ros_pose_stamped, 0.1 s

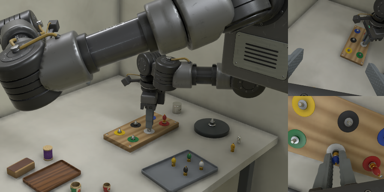R 522 -73 48, 0 0 -100, 53 -85 0, 12. L 590 198 278, 28 -74 -61, -96 -26 -11, 110. Base. Camera -351 988 771, 59 -69 -42, -75 -66 3
right_pose: {position: {x: 0.5216, y: -0.0733, z: 0.0484}, orientation: {x: 0.961, y: 0.276, z: 0.001, w: 0.001}}
right_gripper: {position: 0.0115}
left_pose: {position: {x: 0.5900, y: 0.1982, z: 0.2783}, orientation: {x: 0.699, y: -0.563, z: 0.380, w: 0.225}}
left_gripper: {position: 0.1100}
base: {forward: 0.0000, left: 0.0000, turn_left: 0.000}

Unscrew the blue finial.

right_pose: {position: {x: 0.5214, y: -0.0730, z: 0.0488}, orientation: {x: 0.953, y: 0.304, z: 0.001, w: 0.001}}
right_gripper: {position: 0.0003}
left_pose: {position: {x: 0.5898, y: 0.1982, z: 0.2781}, orientation: {x: 0.699, y: -0.563, z: 0.380, w: 0.225}}
base: {forward: -0.0001, left: 0.0000, turn_left: 0.000}
